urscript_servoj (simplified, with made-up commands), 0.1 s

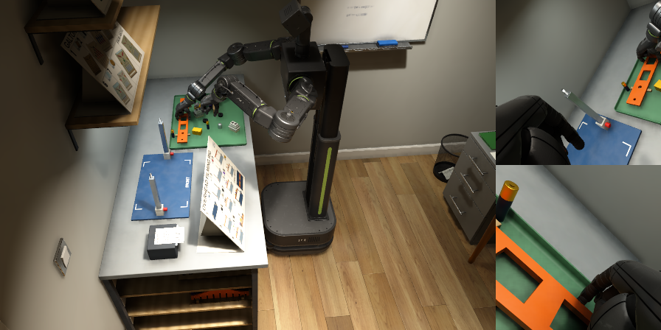R joints 72 31 -98 69 47 -44 59, 653 -173 20, 0 0 -100, 100 3 0, 32, tips 12 8 105, 13 67 105, 5 37 58, -8 34 52, -17 33 47. L joints 121 69 -102 122 91 -66 29, 470 223 340, 0 0 -100, -90 45 0, 14, tips 13 -21 105, 12 -58 105, 6 -36 62, -9 -34 56, -18 -33 50. Torso joints 759. Base. Camera 367 1647 1386, -3 -72 -69, -100 5 -2
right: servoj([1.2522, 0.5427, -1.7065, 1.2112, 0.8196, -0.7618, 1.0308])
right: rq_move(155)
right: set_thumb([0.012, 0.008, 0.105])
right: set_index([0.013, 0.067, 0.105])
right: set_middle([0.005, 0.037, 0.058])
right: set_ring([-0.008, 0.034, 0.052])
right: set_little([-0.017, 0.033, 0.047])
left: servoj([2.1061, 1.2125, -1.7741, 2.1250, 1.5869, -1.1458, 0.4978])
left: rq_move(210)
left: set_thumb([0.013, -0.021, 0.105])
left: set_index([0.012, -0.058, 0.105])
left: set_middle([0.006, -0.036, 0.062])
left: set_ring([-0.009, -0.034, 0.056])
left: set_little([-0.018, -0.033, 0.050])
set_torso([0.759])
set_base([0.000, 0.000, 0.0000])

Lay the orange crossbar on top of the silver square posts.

right: servoj([1.2689, 0.5598, -1.7017, 1.2451, 0.8256, -0.7842, 1.0311])
right: rq_move(203)
right: set_thumb([0.013, 0.024, 0.103])
right: set_index([0.015, 0.051, 0.103])
right: set_middle([0.005, 0.037, 0.055])
right: set_ring([-0.008, 0.034, 0.050])
right: set_little([-0.017, 0.033, 0.045])
left: set_middle([0.006, -0.037, 0.062])
left: set_ring([-0.009, -0.033, 0.055])
left: set_little([-0.017, -0.033, 0.050])
set_base([0.000, 0.000, -0.0003])
